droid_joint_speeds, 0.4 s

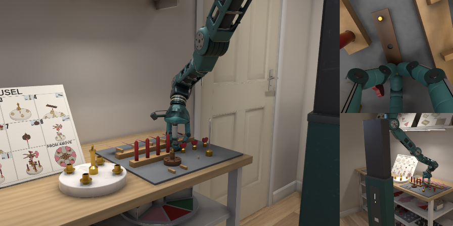R joints 30 36 27 23 -96 32, 439 -156 830, 0 0 -100, 40 -92 0, 1, tips 0 -7 152, 8 5 152, -8 5 152. Torso joints 832. Base. Camera -190 739 1162, 59 -79 -18, -80 -60 0

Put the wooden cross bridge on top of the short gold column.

[0.00, -0.20, 0.62, 0.04, -0.39, 0.17, 1.00, 0.000, 0.000, 0.000, 0.000, 0.000, 0.000, 0.000, 0.000, 0.000, 0.000, 0.000, 0.000, 0.000]
